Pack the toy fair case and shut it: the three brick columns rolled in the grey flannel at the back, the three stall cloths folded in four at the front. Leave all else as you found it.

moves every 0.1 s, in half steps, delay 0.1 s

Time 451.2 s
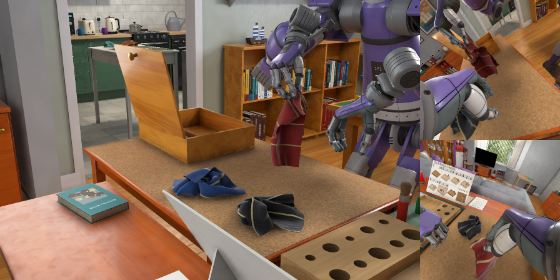C517 R554555518516596476417500444000t515534624i521548625m503546624r487547622e550551605 L584579485500600500569500428031t515476625i521430625m504430625r487430622e668545481

R484536523507500504500e493504529
R482538527508500506500e496508531
R480538530508500506500
R480534530508500506500
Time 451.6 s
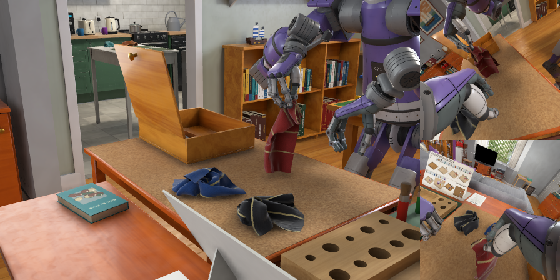C517 R551562523512597481417500444000t515534624i521548625m503546624r487547622e548553611 L583579485500600500569500428031t515476625i521430625m504430625r487430622e668545481

R478534533507500504500
R477530535507500504500
R476530537507500504500
R477528535507500504500
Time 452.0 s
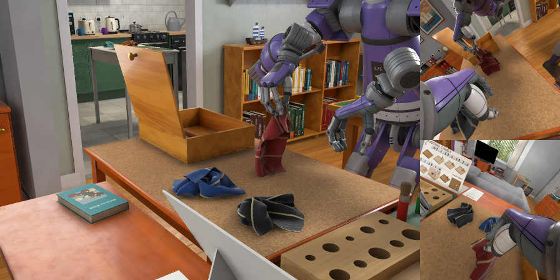C517 R546569530509599486417500444000t515534624i521548625m503546624r487547622e548554619 L583579485500600500569500428031t515476625i521430625m504430625r487430622e668545481

R477530535508500506500
R477530535508500506500
R476528537507500504500
R476526537507500504500
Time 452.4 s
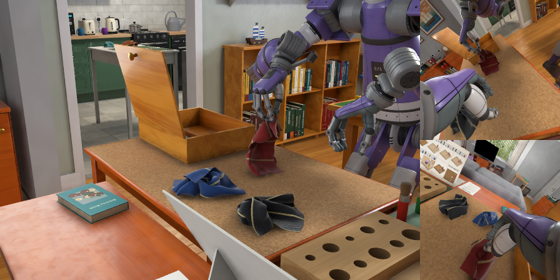C517 R541575537506599491417500444000t515534624i521548625m503546624r487547622e548555626 L584579485500600500569500428031t515476625i521430625m504430625r487430622e668545481

R473526537507500504500
R476526537507500504500
R475526538508500506500
R476522537508500506500
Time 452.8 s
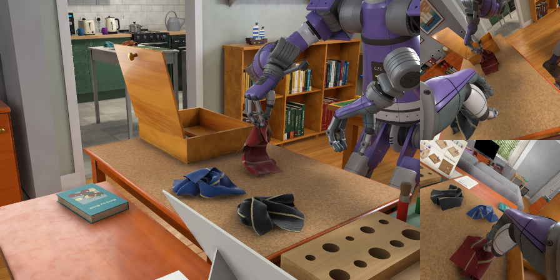C517 R536581545502600496417500444000t515534624i521548625m503546624r487547622e548555634 L583579485500600500569500428031t515476625i521430625m504430625r487430622e668545481

R480520530
R486514522503500502500
R492508512
R498502503502500501500
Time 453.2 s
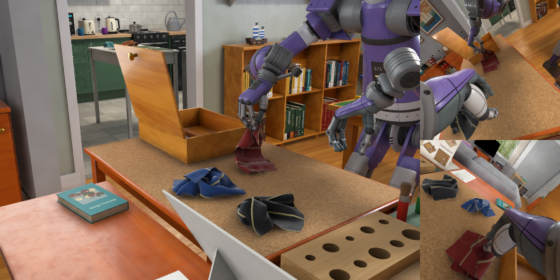C517 R532584551500600500417500444000t515534624i521548625m503546624r487547622e548554639 L583579485500600500569500428031t515476625i521430625m504430625r487430622e668545481

hold
hold
R502504497500502500500
R504508491500504500500
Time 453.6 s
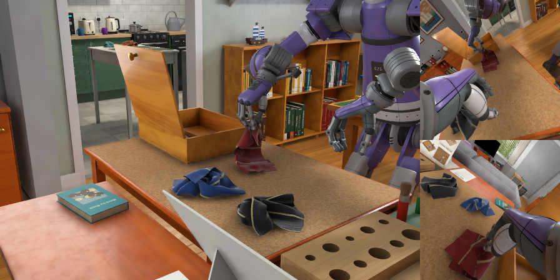C517 R532584551500600500417500444000t515534624i521548625m503546624r487547622e548554638 L584579485500600500569500428031t515476625i521430625m504430625r487430622e668545481

R508516484500506500500
R513518477500508500500
R514520478500508500500
R513522480500508500500
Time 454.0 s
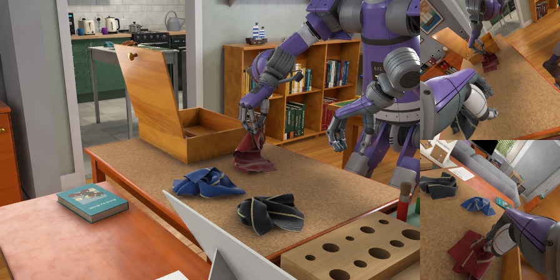C517 R534587547500600500415500448000t515534624i521548625m503546624r487547622e550557634 L583579485500600500569499428031t515476625i521430625m504430625r487430622e668545481

R512524482500508500500
R512524482500508500500
R512524482500508500500
R511526483500508500500
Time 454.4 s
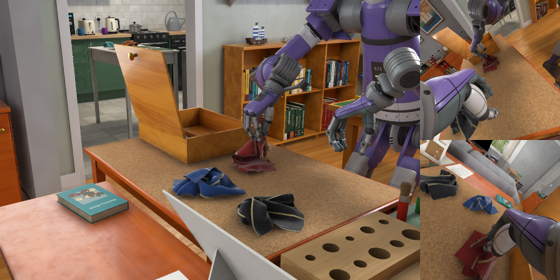C517 R536592544500600500412500453000t515534624i521548625m503546624r487547622e552560629 L583579485500600500569499428031t515476625i521430625m504430625r487430622e667545481

R512526486500508500500
R511528488500508500500
R509530489
R507530490500504500500
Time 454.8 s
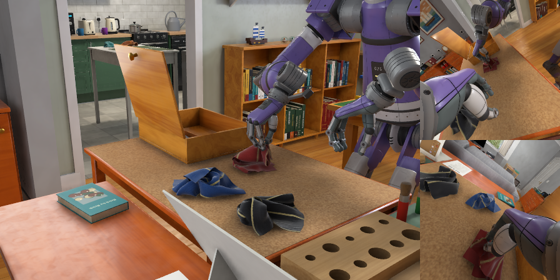C517 R538598541500600501409500458000t515534624i521548625m503546624r487547622e555563626 L584579485500600500569500428031t515476625i521430625m504430625r487430622e668545481

R504524493
R503518495
hold
hold
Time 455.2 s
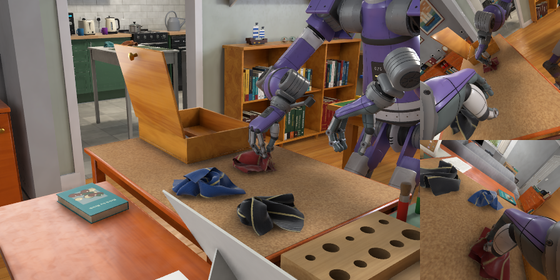C517 R539603539500600501409500459000t515534624i521548625m503546624r487547622e557564625 L583579485500600500569500428031t515476625i521430625m504430625r487430622e668545481

R500500500
hold
Rt504534485i497480490m502493496
R494496501499502502500t502521492i499492496m501502499r499509502
R492494502t501495500i500517502m500522503r498525503
R494494501t500476500i501534500m500532502r499536500
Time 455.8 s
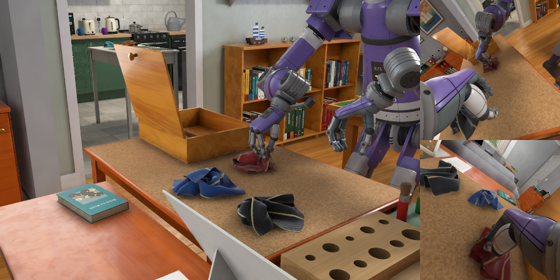C517 R539602540500600500408500460000t515536624i521552626m503552625r486556624e557564625 L584579485500600500569500428031t515476625i521430625m504430625r487430622e668545481

Rt500469500i499536499m501530500r501526499
Rt500475500i499525498m502516499r502512498
Rt500490500i499509499m502511499r501507498
Ri500501500m501506500
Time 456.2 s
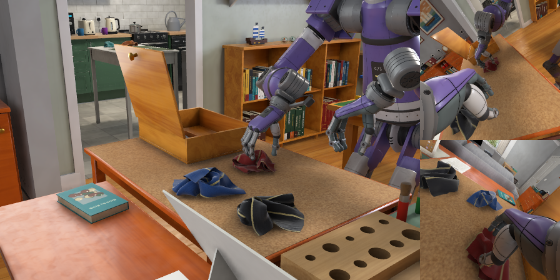C517 R538602540500600500408500460061t515507624i521586625m504581625r487582622e557564625 L584579485500600500569500428031t515476625i521430625m504430625r487430622e668545481

hold
hold
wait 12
R497502498500504500500t500505500i500495500m500495500r500495500
R493504496500510500500
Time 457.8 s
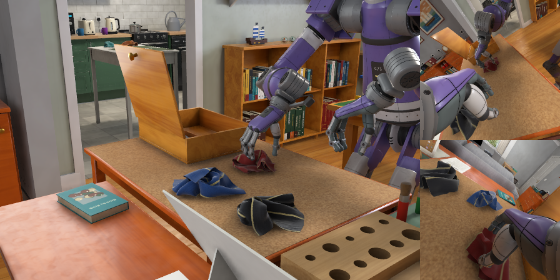C517 R538602540500600500408500461061t515508625i521585625m504585625r487585621e557564625 L584579485500600500569500428031t515476625i521430625m504430625r487430622e668545481

R489508491498518499500
R489512488498522499500t500504500i500497500m500499500
R491516489500518500500t500512499i500493500m500497500
R493516493500512500500t500501500i500499500m500499500
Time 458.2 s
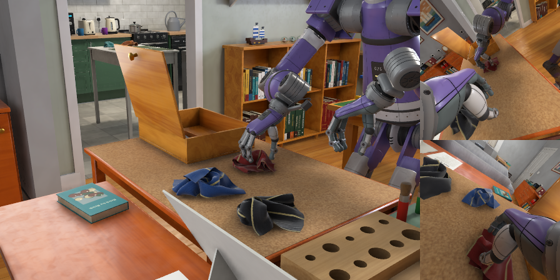C517 R536604537500600499404500473049t515515625i521579625m504580625r487581621e559566620 L584579485500600500569500428031t515476625i521430625m504430625r487430622e668545481

R495518497500506500500i500501500
R497520498m500501500
R498520499i500502500e500498500
R500514500
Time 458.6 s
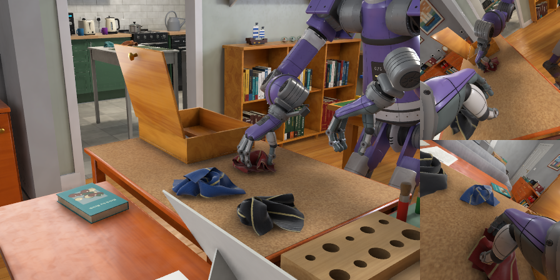C517 R536608537500600500403500476051t515514625i521580625m504580625r487581621e560566619 L584579485500600500569500428031t515476625i521430625m504430625r487430622e668545481

hold
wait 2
Rt500503500i500497500m500497500r500497500
Rt500505500i500495500m500495500r500495500
hold
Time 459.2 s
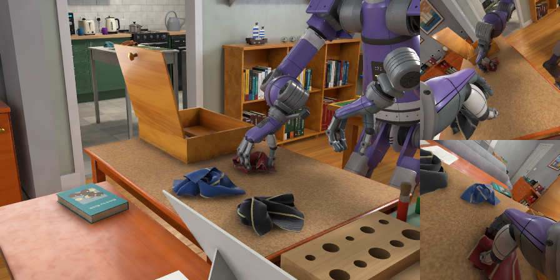C517 R535609537500600499403500476049t515515625i521579625m504579625r487580621e560566619 L584579485500600500569500428031t515476625i521430625m504430625r487430622e668545481

Rt500505500i500495500m500495500r500495500
Rt500504500i500495500m500495500r500495500
Rt500504500m500495500r500495500
Rt500505500i500496500m500495500r500495500
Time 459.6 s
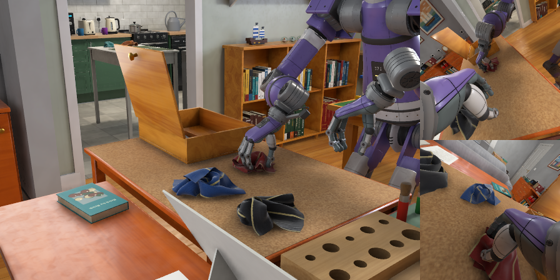C517 R535609537500600499403500475037t515520625i521572625m504572625r487574621e560566619 L584579485500600500569500428031t515476625i521430625m504430625r487430622e668545481

Rt500505500i500496500m500495500r500495500
Rt500505499i500496500m500495500r500495500
Rt500505499i500496500m500495500r500495500
Rt499505500i500496500m500495500r500496500
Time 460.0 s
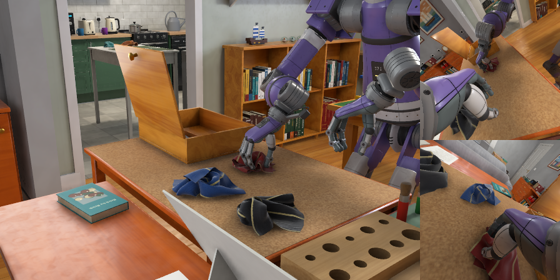C517 R535609537500600499403500476026t516526624i521568625m504566625r487568621e560566619 L584579485500600500569500428031t515476625i521430625m504430625r487430622e668545481

Ri500496500m500495500r500495500
Rt500503500i500496500m500495500r500495500
Rt500505500i500496500m500495500r500495500
Rt500505500i500495500m500495500r500495500
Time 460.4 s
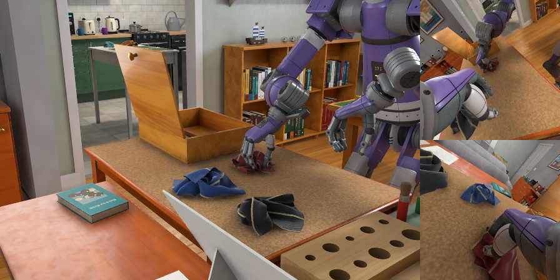C517 R535609537500600499403500475016t515530624i521563625m504560625r487562621e560566619 L584579485500600500569500428031t515476625i521430625m504430625r487430622e668545481

Ri500495500m500495500r500495500
Rt500505500i500495500m500495500r500495500
Rt500505500i500495500m500495500r500495500
Rt500506500i500495500m500495500r500495500
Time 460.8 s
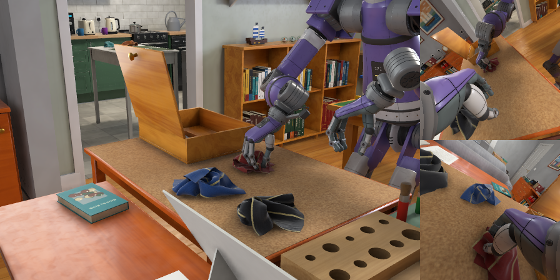C517 R535609537500600499403500475006t515535625i521557625m504555626r487556622e560566619 L584579485500600500569500428031t515476625i521430625m504430625r487430622e668545481

Rt500506500i500495500m500494500r500495500
Rt500507499i500494499m500494499r500495500
Rt500507499i500493499m500494499r500495500
Rt500505498i500493498
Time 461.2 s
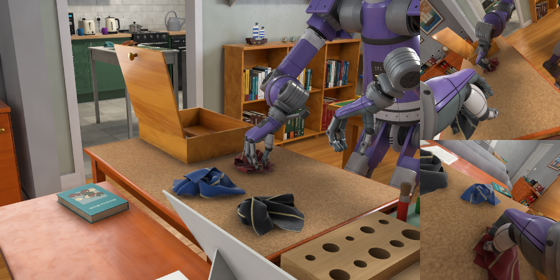C517 R535609537500600499403500475002t515536626i521554626m504552627r487550622e560566619 L584579485500600500569500428031t515476625i521430625m504430625r487430622e668545481

Rt500507498m500496498
Rt501519494i499492497m500493496
Rt503530489i498487494m501491494
Rt504537484i498482492m501488493
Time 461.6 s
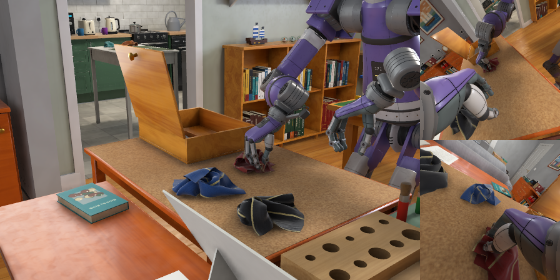C517 R535609537500600499403500475001t515536626i521552626m504551627r487548622e560566619 L584579485500600500569500428031t515476625i521430625m504430625r487430622e668545481

hold
hold
hold
hold
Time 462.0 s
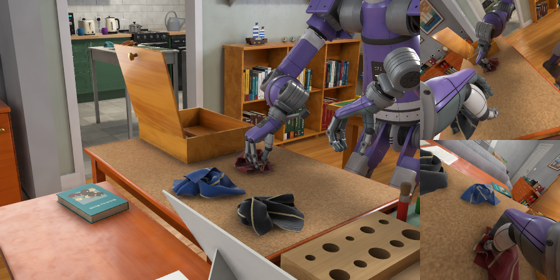C517 R535609537500600499403500475000t515538626i518554626m501550626r487547622e560566619 L584579485500600500569500428031t515476625i521430625m504430625r487430622e668545481

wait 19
R498496499
R498490499
R500482500
R499478502
R499474502
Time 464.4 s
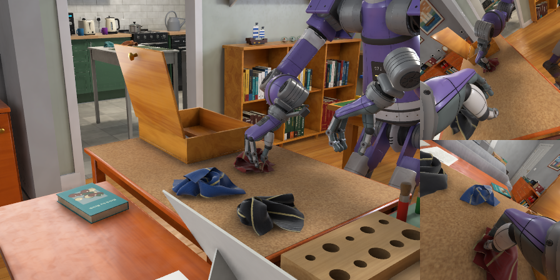C517 R535606537500600499403500475000t515538626i518554626m501550626r487547622e559565619 L583579485500600500569500428031t515476625i521430625m504430625r487430622e668545481

R499474502
R500474500
R500474500503500499500
R500480500
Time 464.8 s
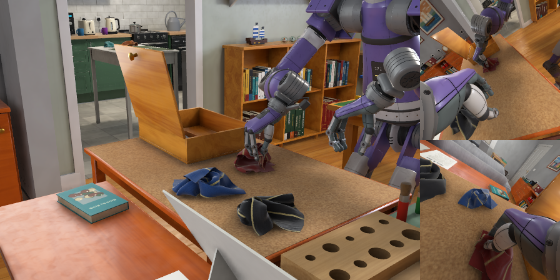C517 R535601537500600499403500476000t515538626i518554626m501550626r487547622e558564619 L583579485500600500569500428031t515476625i521430625m504430625r487430622e668545481

R500484500
R500492500
hold
hold
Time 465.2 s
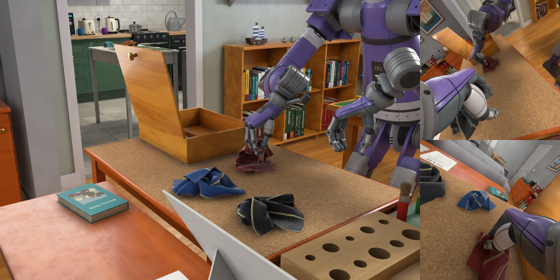C517 R535598537500600501403500475000t515538626i518554626m501550626r487547622e557564618 L584579485500600500569500428031t515476625i521430625m504430625r487430622e668545481

R499488502
R498476503500496500500
R496460507500494500500
R494450508500492500500e477482509
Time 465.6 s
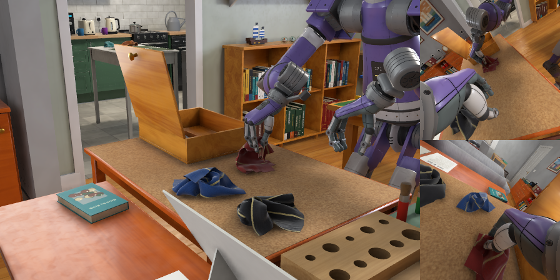C517 R535594538500600501404500473000t515538626i518554626m501550626r487547622e556563619 L584579485500600500569500428031t515476625i521430625m504430625r487430622e668545481

R494444508497490501500e474478509
R493444510500490500500
R491446513500490500500
R492446516500490500500
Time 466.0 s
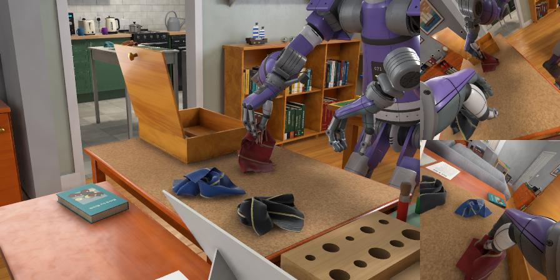C517 R533582540500600500406500467000t515538626i518554626m502550626r487547622e551558620 L584579485500600500569500428031t515476625i521430625m504430625r487430622e668545481

R489446519500490500500
R489448519500490500500
R488448518501490498500
R489448517501490498500
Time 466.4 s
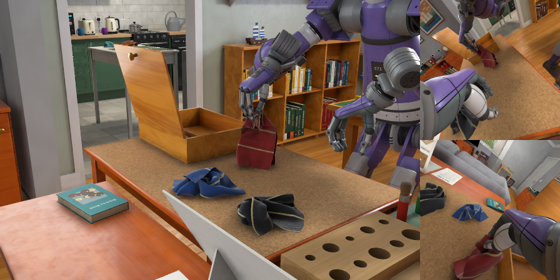C517 R531571544500600500408500460000t515538626i518554626m502549626r487547622e548554623 L584579485500600500569500428031t515476625i521430625m504430625r487430622e668545481

R492446516500490500500
R493446514500492500500e479472506
R495446511500492500500
R496446509500494500500
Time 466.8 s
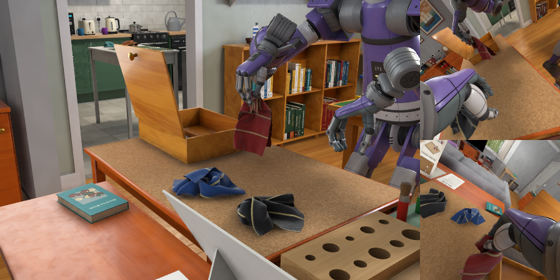C517 R530560547500600500411500454000t516538626i518554626m502549626r487547622e544549624 L584579485500600500569500428031t515476625i521430625m504430625r487430622e668545481

R497456508500496500500e483474496
R498468506500496500500e483474501
R498482503
hold
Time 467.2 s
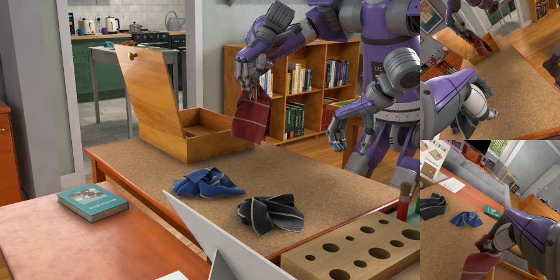C517 R529553548500600499412499452000t516538626i518554626m502549626r487547622e541545624 L584579485500600500569500428031t515476625i521430625m504430625r487430622e668545481

hold
hold
hold
hold
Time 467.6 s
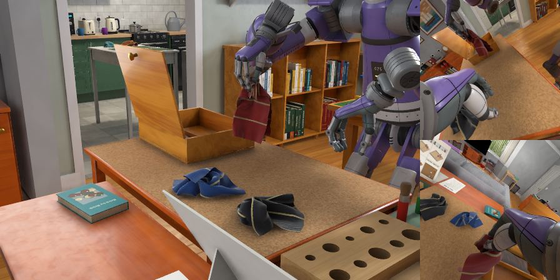C517 R529553548500600499412499452000t516538626i518554626m502549626r487547622e541545624 L584579485500600500569500428031t515476625i521430625m504430625r487430622e668545481

hold
hold
hold
hold
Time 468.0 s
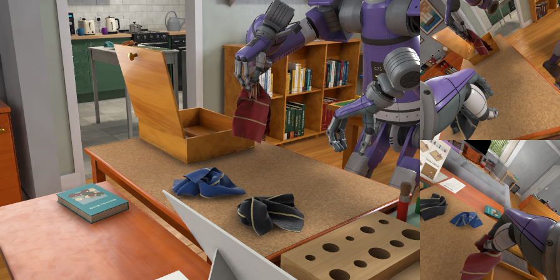C517 R529553548500600499412499452000t516538626i518554626m502549626r487547622e541545624 L584579485500600500569500428031t515476625i521430625m504430625r487430622e668545481

hold
hold
hold
hold
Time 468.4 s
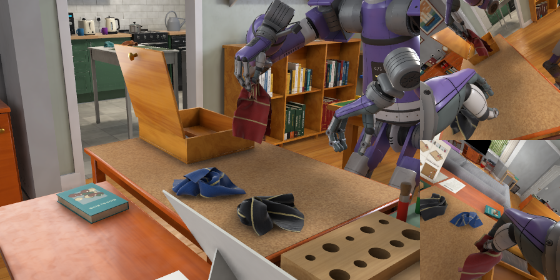C517 R529553548500600499412499452000t516538626i518554626m502549626r487547622e541545624 L584579485500600500569500428031t515476625i521430625m504430625r487430622e668545481

hold
hold
R497508505
R492518509501498498500
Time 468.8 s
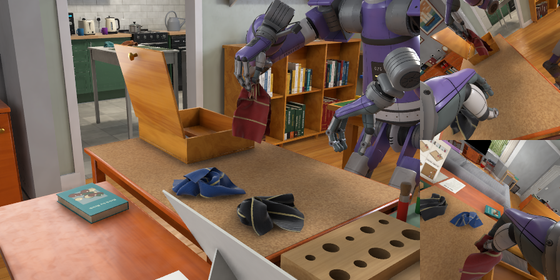C517 R529553548500600499412500452000t516538626i518554626m502549626r487547622e541545624 L584579485500600500569500428031t515476625i521430625m504430625r487430622e668545481

R484530516
R481538518500496500500
R483544515500494500500
R490544508500494500500
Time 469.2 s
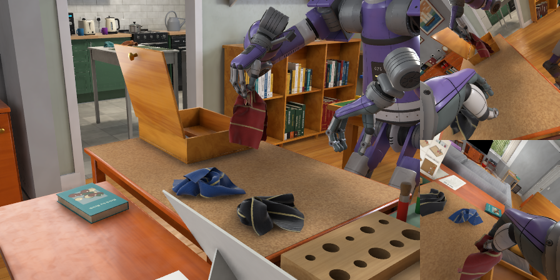C517 R525561552500600500414500449000t516538626i518554626m502549626r487547622e542547631 L583579485500600500569500428031t515476625i521430625m504430625r487430622e668545481

R498546496500494500500
R506544487500494500500
R512542479500496500500
R515540474500496500500
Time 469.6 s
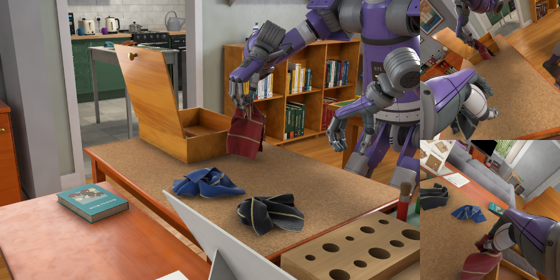C517 R526570550500600500416500446000t516538626i518555626m502549626r487547622e545551633 L584579485500600500569500428031t515476625i521430625m504430625r487430622e668545481

R517540471
R518538469500498500500m503490495
R521534466
R522534467
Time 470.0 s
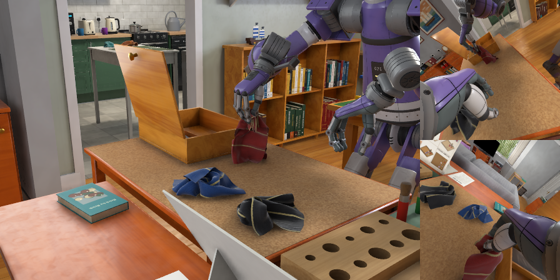C517 R530578543501600500417501444000t516538626i518555626m502549626r487547622e548555628 L583579485500600500569499428031t515476625i521430625m504430625r487430622e668545481

R522534467e512510474
R522534467e509510475
R522532464
R523534465
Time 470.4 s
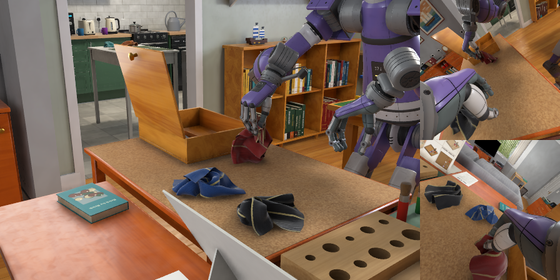C517 R535585536500600500417501445000t516538626i518555626m502549626r487547622e550558622 L584579485501600500569499428031t515476625i521430625m504430625r487430622e668545481

R522530467
R522532467
R523534465
R523534465
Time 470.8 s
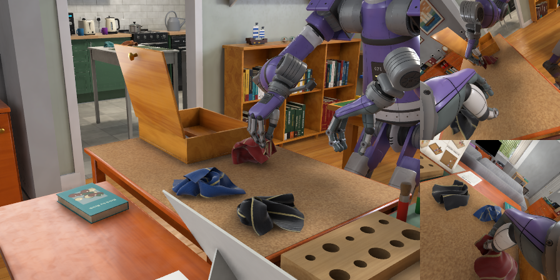C517 R539592529500600500417501445000t516538626i518555626m502549626r487547622e554561616 L583579485500600500569499428031t515476625i521430625m504430625r487430622e668545481

R523532465
R523532465
R524532463
R523532465
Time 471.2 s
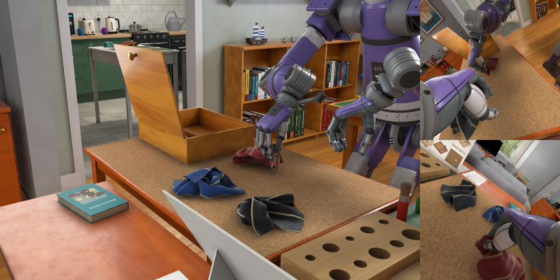C517 R544598522500600500417501444000t516538626i518555626m502549626r487547622e558563610 L584579485500600500569499428031t515476625i521430625m504430625r487430622e667545481

R525532466
R523530465
R520524470e514500476
R513518480
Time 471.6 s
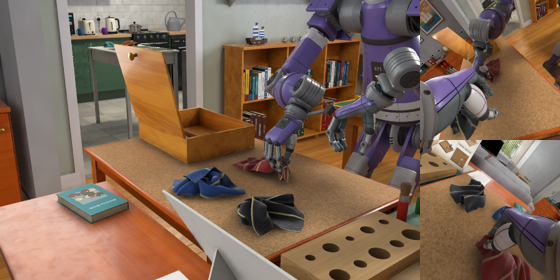C517 R549605515500600500417501444000t516538626i518555626m502549626r487547622e562564604 L584579485500600500569499428031t515476625i521430625m504430625r487430622e668545481

R507510490
hold
hold
R500506500
R503512499
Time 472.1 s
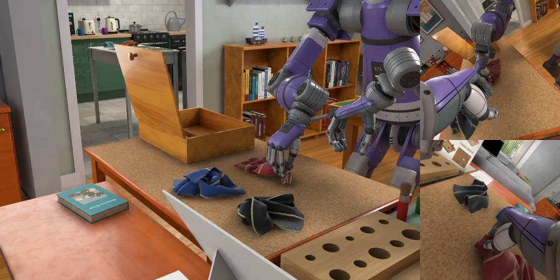C517 R550606513500600500417500444000t516538626i518555626m502549626r487547622e563564603 L583579485500600500569500428031t515476625i521430625m504430625r487430622e668545481

R503516499
R503516499
hold
hold
